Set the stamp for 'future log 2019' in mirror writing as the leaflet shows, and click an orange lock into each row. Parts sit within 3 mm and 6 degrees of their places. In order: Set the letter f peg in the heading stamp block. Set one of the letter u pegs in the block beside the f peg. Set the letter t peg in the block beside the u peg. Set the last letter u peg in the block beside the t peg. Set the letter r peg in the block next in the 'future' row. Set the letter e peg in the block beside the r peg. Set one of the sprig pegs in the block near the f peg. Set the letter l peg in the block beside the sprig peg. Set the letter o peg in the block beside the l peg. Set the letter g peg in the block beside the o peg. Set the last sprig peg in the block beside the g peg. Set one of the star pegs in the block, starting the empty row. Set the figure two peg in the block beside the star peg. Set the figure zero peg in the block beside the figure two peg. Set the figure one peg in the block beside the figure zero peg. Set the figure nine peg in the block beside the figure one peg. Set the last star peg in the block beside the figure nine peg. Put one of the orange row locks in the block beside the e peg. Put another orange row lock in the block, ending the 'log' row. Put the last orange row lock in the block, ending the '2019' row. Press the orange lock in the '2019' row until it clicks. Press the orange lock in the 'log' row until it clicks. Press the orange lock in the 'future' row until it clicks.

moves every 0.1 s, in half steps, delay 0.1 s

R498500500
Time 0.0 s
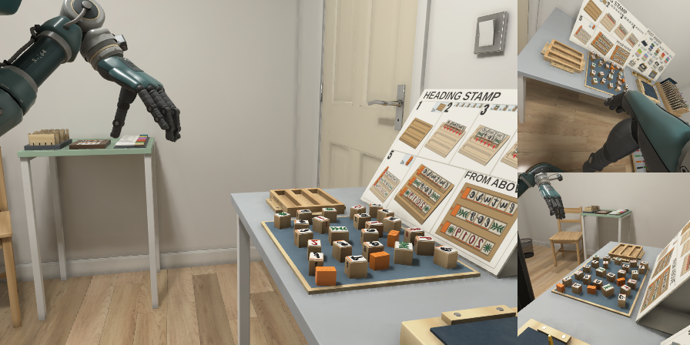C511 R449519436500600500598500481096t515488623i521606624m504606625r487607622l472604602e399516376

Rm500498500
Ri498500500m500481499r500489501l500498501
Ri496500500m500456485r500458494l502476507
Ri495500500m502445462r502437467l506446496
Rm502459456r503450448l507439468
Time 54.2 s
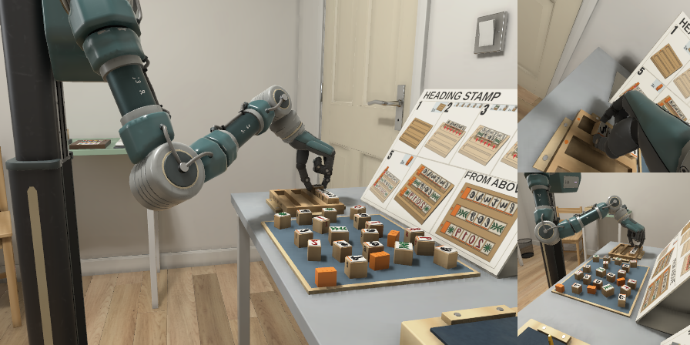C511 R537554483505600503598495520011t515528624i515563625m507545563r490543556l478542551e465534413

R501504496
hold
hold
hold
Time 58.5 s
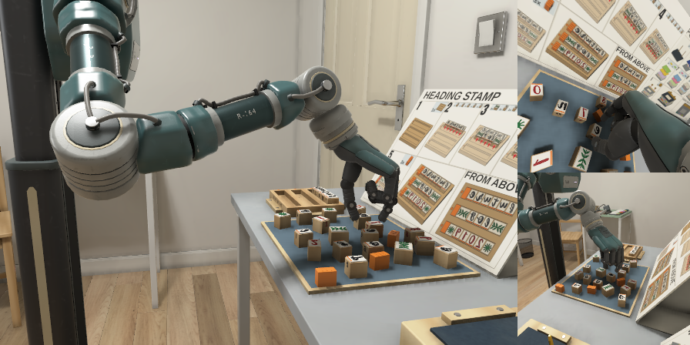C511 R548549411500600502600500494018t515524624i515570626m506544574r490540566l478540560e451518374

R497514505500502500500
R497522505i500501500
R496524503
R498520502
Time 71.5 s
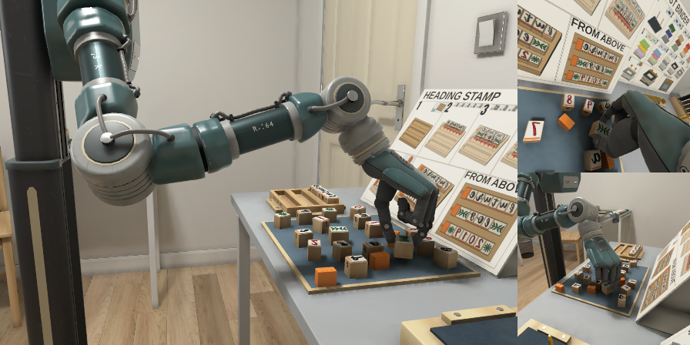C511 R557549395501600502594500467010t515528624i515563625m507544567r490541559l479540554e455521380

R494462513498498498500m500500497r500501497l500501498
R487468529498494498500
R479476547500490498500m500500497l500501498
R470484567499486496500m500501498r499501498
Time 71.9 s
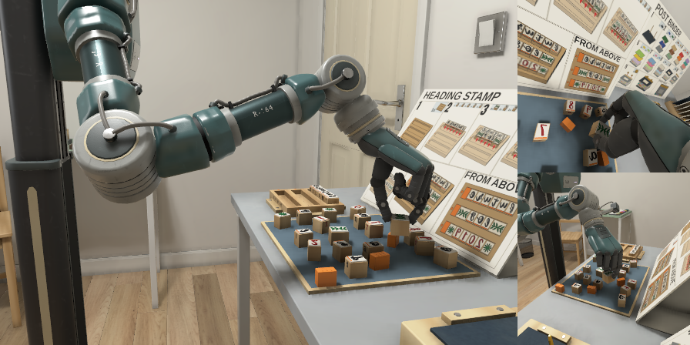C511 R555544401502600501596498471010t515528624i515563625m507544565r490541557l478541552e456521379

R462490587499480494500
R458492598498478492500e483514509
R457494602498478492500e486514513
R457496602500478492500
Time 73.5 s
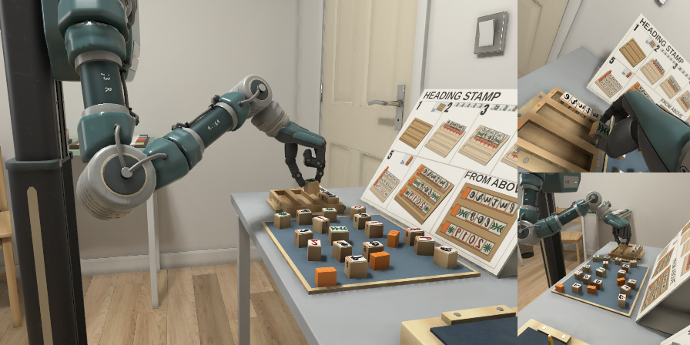C511 R530546463518598505596482519011t515528624i515563625m507545563r490542556l478541551e448533396

hold
R500510502502502500500
R502522502
R500524502
R498518502
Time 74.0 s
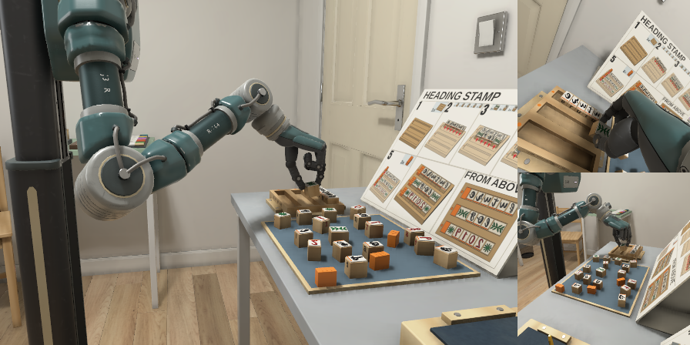C511 R530549463517598506597482518011t515528624i515563625m507545563r490542556l478541551e446534396

R498514502500502500500
R498510500
R494506501
R494504499e500496490
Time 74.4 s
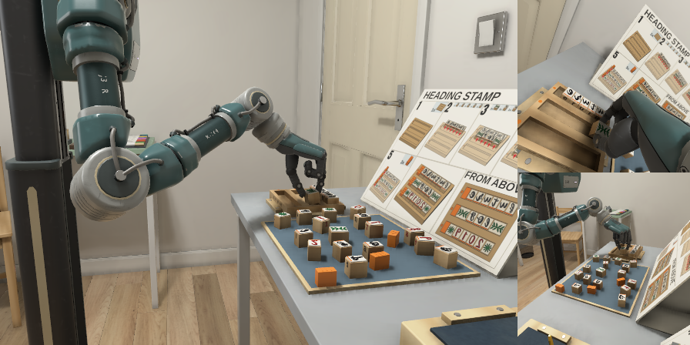C511 R530552463517598506597482517011t515528624i515563625m507545563r490542556l478541551e445534396

R498504500498500511500
R506506501496500519500
R508508500494498522500
R506508499496498519500
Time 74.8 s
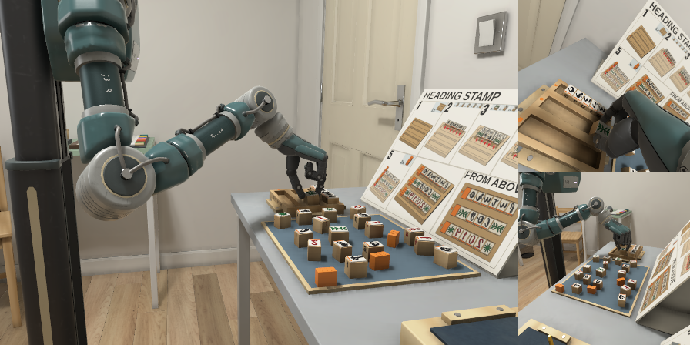C511 R531553463508600504598491518011t515529624i515563626m507545563r490542556l478541551e451534397

R504506499498500513500
R500504500
hold
hold
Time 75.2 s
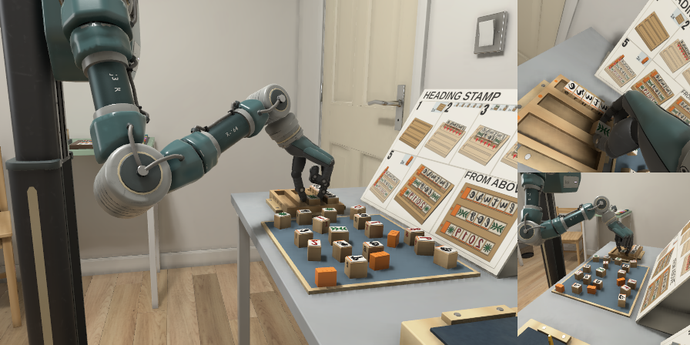C511 R531555462501600503598499518011t515529624i515564626m507545563r490542556l478541551e453533398

hold
Rt502511497i502489497
R496500501t499500500i500499500
Rt500499500i500501500
R496500501t500498500i500501500
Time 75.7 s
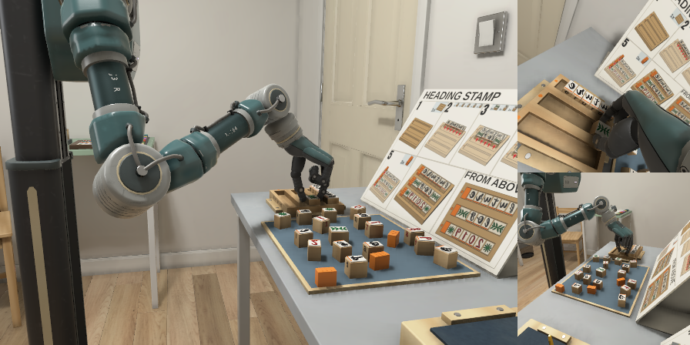C511 R531555462501600503598498518013t515527624i515565626m507545563r490542556l478541551e453533398

R496498501t500498500i500502500
R496492501t500497500i500502500
R498488502t500498500i500503499
R498484502
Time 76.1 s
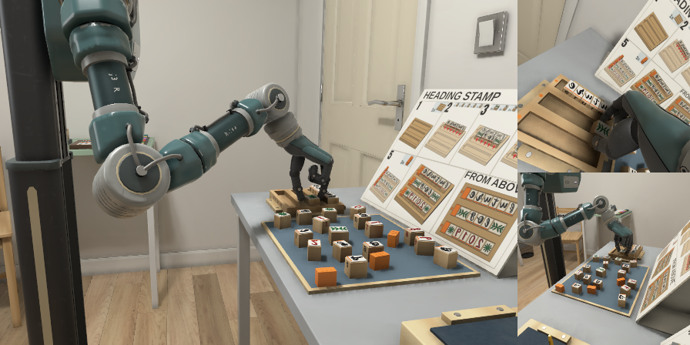C511 R531553462501600503598499518017t515524624i515568626m507545563r490542556l478541551e453533398

R498476502i500502500m500499502r500499502l500499501
R498470500m500499506r500499504l500499503
R497470494m500498507
R495474485498498500500i500499500m500499507r500499506l501499505
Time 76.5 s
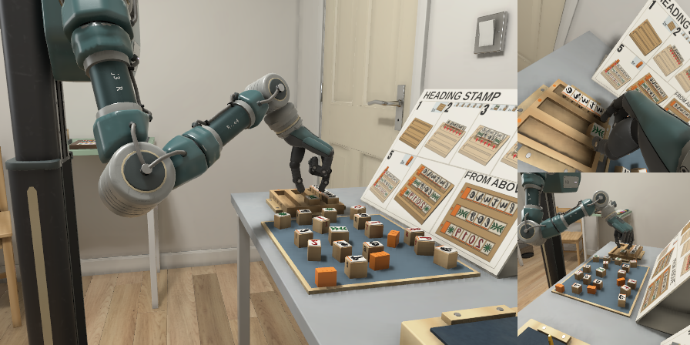C511 R531548462501600503598498518018t515524624i515570626m507543568r490541559l478540553e455533398

R492480467m500500502
R489486451500496500500m500500502r500500504l500500503
R485492432500494502500m500500502r500500502l500500502
R482494418500494500500r500500502
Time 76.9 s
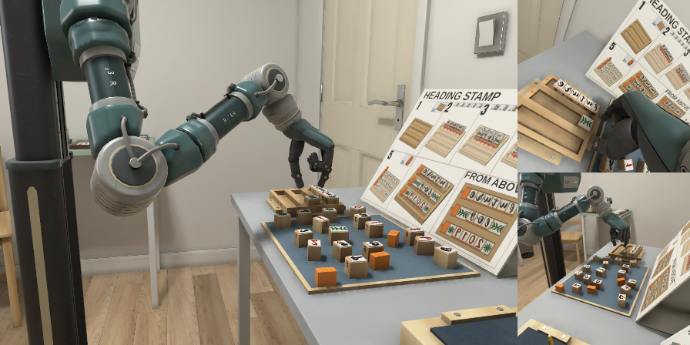C511 R529545451500600503598499521017t515524624i515569626m507543572r490540564l478540558e452529389

R481498412500494500500
R479498412500494500500m499501501l501500501
R481498412498494500500
R481500412498494500500m500501501
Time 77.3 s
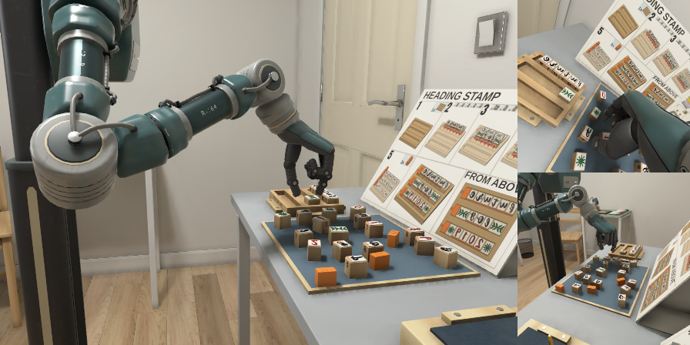C511 R524545429500600502596499526017t515524624i515569626m506543574r490540566l479539559e440519372

R482504418500494500500
R484508426500494500500
R486512438498496500500
R489514453498496500500
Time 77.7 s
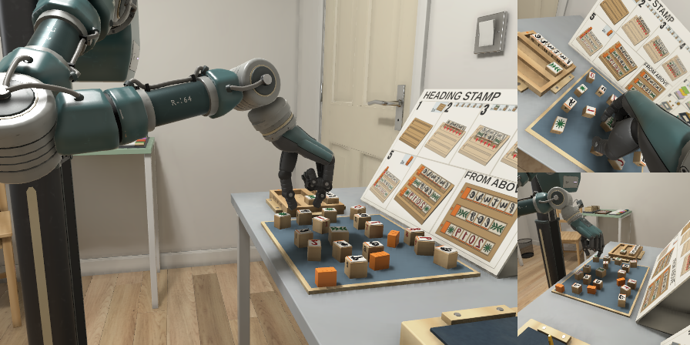C511 R521547414500600502595499530017t515524624i515569626m506544574r490540566l479539559e429508362

R492514469
R494510481
R497504493500500500500
hold
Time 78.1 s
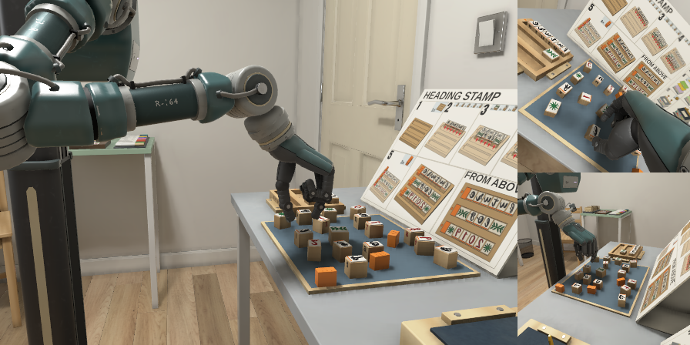C511 R521548410500600502595499531017t515524624i515569626m506544574r490540566l479539559e426506361

hold
R498510502500504500500t500499500i499501500
R497520505498506500500
R497526505i500501500
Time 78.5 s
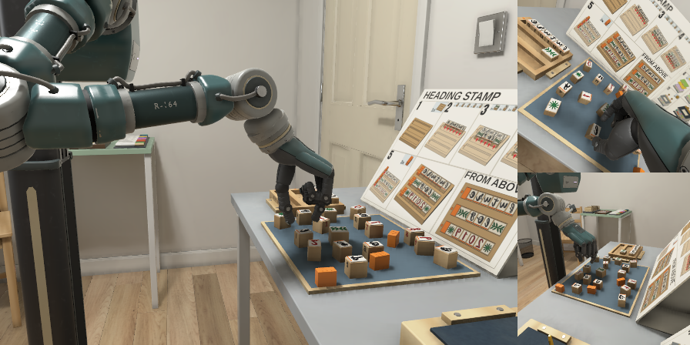C511 R520551410500600501596500529018t515524624i515570626m507544574r490540566l479539559e425507362

R498526502500502500500
R498522502
R498514502
R500506500
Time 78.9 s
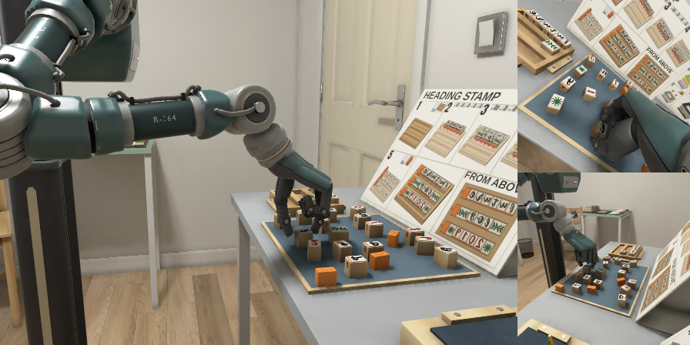C511 R520556410500600501596500528019t515523624i515570626m507544574r490540566l479539559e424509364

hold
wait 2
Rt501505500i500494500
R498500502
Ri500494500
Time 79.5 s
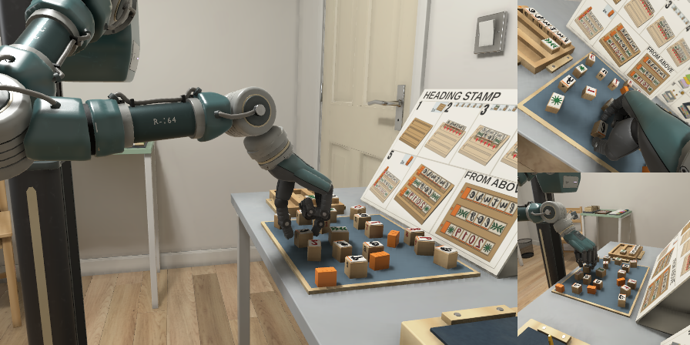C511 R521556410500600501596500528015t515526624i515568626m507544574r490540566l479539559e424509364

Rt500501500i500496500
Rt500507498i501491497m500500499
Rt501515496i502484495m500500497r500500497l500500498
Rt502522493i503479492
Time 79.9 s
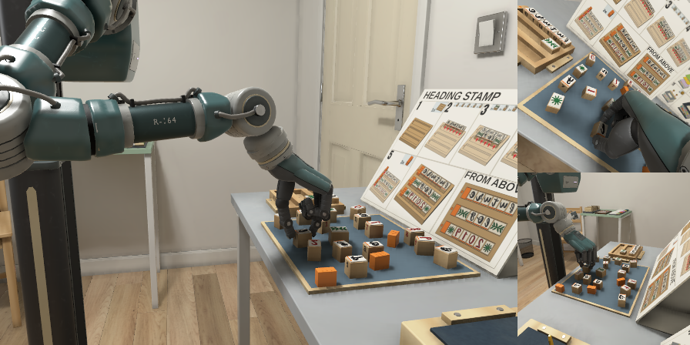C511 R520556410500600501596500528011t515527624i515563625m507544573r490540565l479540559e424509364

Ri503481493m500500497r500500497l501500497
R498494502i504480493m500500497r500500497
R498486502m500500497l501501498
R498476502m500500497r500500497l500500498
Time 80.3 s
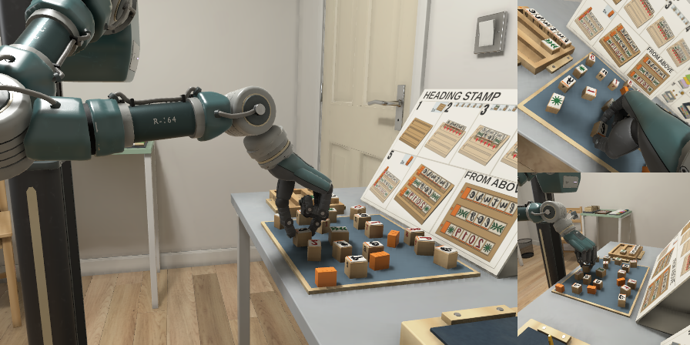C511 R520554410500600501596500528010t515528624i517563625m507544569r490540561l479540555e425509363

R498464500
R499458506m500500497r500501497l500500498
R501462514
R504470530500502498500m500500497r500501498l500501498
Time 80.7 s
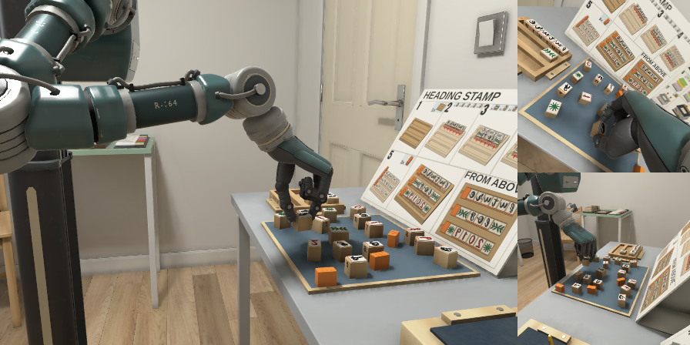C511 R521547411500600501596499528010t515528624i517563625m507544566r490541558l479540553e427507362

R505478548501502496500
R507482570503504493500t503521493m500501498r500501498
R511488589503504493500
R512492602503504493500m500501499r500501499l500501499
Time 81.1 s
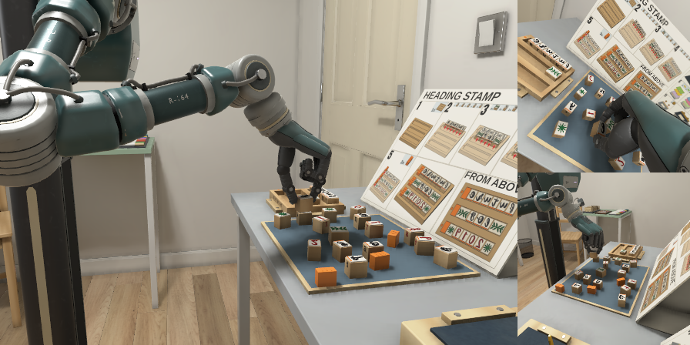C511 R522543425504600503597495525011t515529624i517564626m507545563r490542557l478541552e434514367

R512494606502506491500
R512496606502506491500
R510496604502504491500
R509498600502504491500
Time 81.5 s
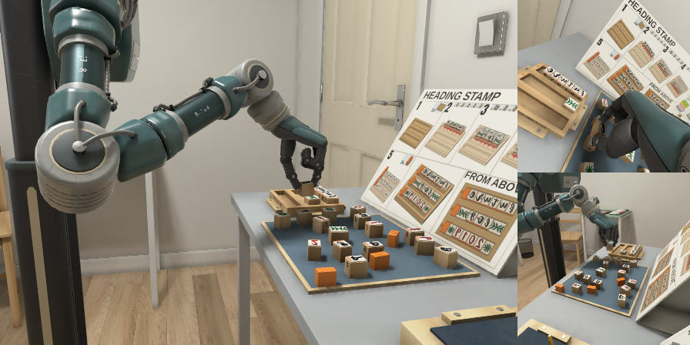C511 R526542450511599504597489521011t515529624i517564626m507545563r490542556l478542551e445527383

R510504594502504491500t504520494i501479492r499501499
R507510580503504493500
R504514564501504494500
R503516546501502496500
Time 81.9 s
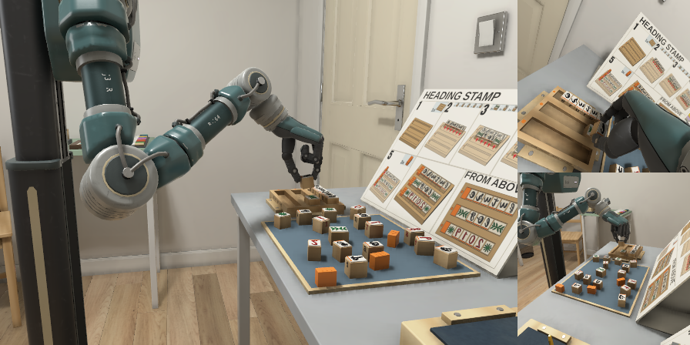C511 R528544465515599505597485518011t517528624i515563625m507545563r490543556l478542551e449535399

R502512530501502496500
R500508518
hold
Rt500521494
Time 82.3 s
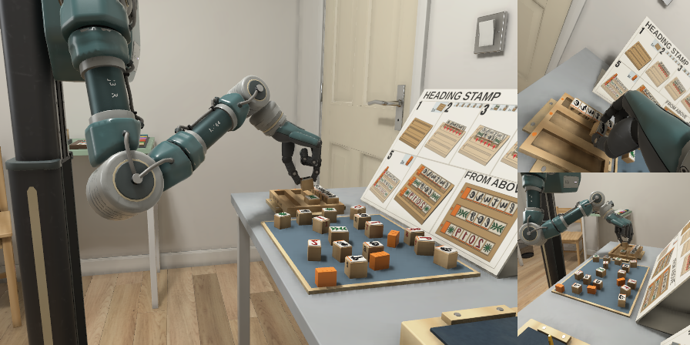C511 R529546469516598505597483517011t518528624i515563625m507545563r489543556l478542551e449536403

hold
hold
R500510500498490500500
R502520498496484501500
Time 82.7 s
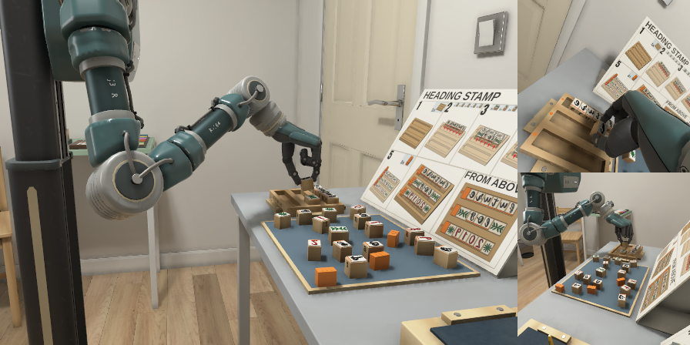C511 R529547469516599505597483520011t517528624i515563625m507545563r489543556l478542551e449536402

R502522498496488501500
R498518500
R496514503
R496510503
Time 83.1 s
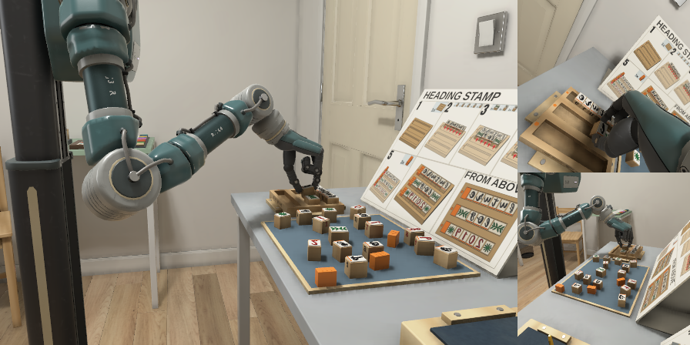C511 R529552469516599505595484525011t517528624i515563625m507545563r489543556l478542551e448535399

R496506501t500521493
R494502499
R500504498498500509500
R506508499496500519500
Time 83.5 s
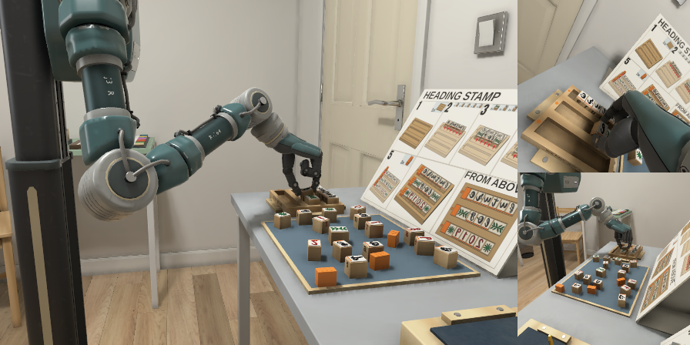C511 R529552468513599504596486525011t516529624i515564625m507545563r489543556l478542551e448535399

R508510498494500524500
R506508497496500521500
R503504495
R502504498499500504500
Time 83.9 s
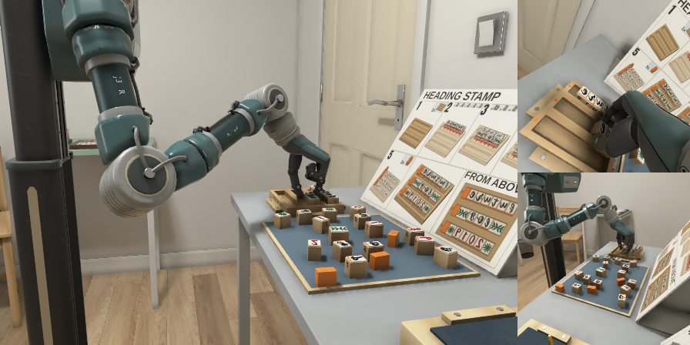C511 R530555468499600501597500526011t516529624i515564625m507545563r489543556l478542551e454534402

hold
R498500500
Rt499520493
hold
Rt499515495i503484495
Rt500505499i501494499
R496500499t500499500i500501500
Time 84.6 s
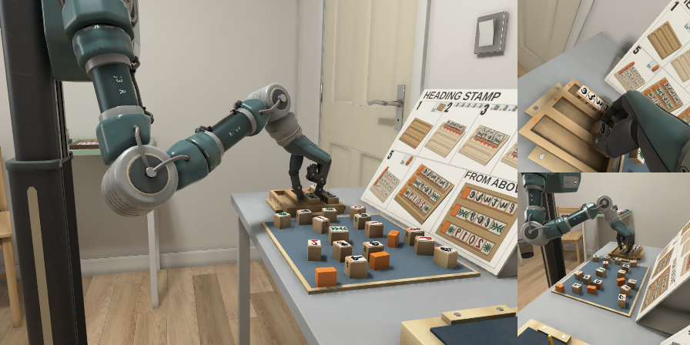C511 R530555467499600501597501526012t516528624i515564625m507545563r489543556l478542551e455534402

Rt500499500i500501500
Rt500498500i500502500
R496498503t500498500i500502500
R496494503t500497500i500503500
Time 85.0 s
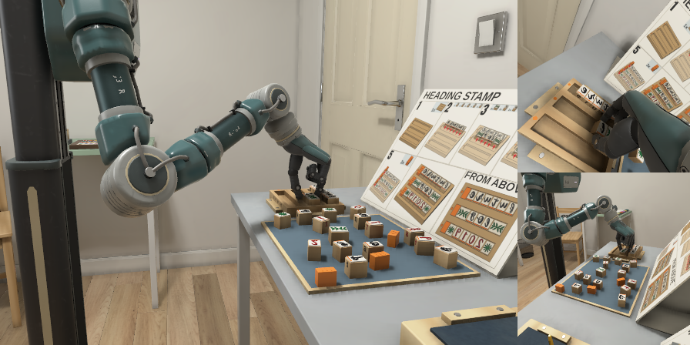C511 R530555467499600501597501526015t516526624i515566626m507545563r489543556l478542551e455534402

R496488503t500498500
R498482502m500500501r500500501
R498476502m500499505r500499502l500500503
R500470500t499500500m500500506r500498506l500499504
